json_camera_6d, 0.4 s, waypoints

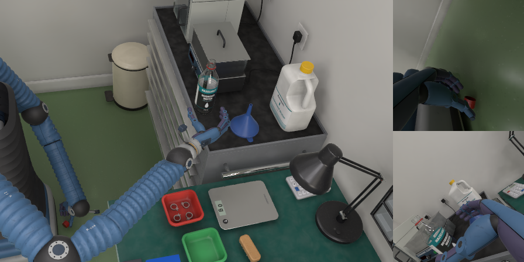R 34 -71 1580, -5 -75 66, 99 4 12, 100, tips 15 -16 141, 23 99 143, 6 99 142, -10 100 137. L -643 446 2250, -35 75 57, 46 66 -59, 56, tips 15 -7 144, 23 -78 142, 6 -78 142, -10 -79 137. Camera 2100, 12 -66 -74
{"right": {"position": [0.034, -0.071, 1.580], "rotation": [0.115, -0.658, -0.745, 0.992, 0.036, 0.122], "gripper": 0.100, "thumb": [0.015, -0.016, 0.141], "index": [0.023, 0.099, 0.143], "middle": [0.006, 0.099, 0.142], "ring": [-0.010, 0.100, 0.137]}, "left": {"position": [-0.643, 0.446, 2.250], "rotation": [0.818, -0.057, 0.572, 0.459, 0.664, -0.591], "gripper": 0.056, "thumb": [0.015, -0.007, 0.144], "index": [0.023, -0.078, 0.142], "middle": [0.006, -0.078, 0.142], "ring": [-0.010, -0.079, 0.137]}}

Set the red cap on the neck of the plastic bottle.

{"right": {"position": [0.034, -0.071, 1.580], "rotation": [0.115, -0.658, -0.745, 0.992, 0.035, 0.121], "gripper": 0.100, "thumb": [0.015, -0.016, 0.142], "index": [0.023, 0.099, 0.143], "middle": [0.006, 0.100, 0.142], "ring": [-0.010, 0.100, 0.137]}, "left": {"position": [-0.661, 0.471, 2.268], "rotation": [0.804, -0.057, 0.592, 0.468, 0.675, -0.570], "gripper": 0.056, "thumb": [0.015, -0.007, 0.143], "index": [0.023, -0.079, 0.142], "middle": [0.006, -0.077, 0.142], "ring": [-0.010, -0.079, 0.138]}}
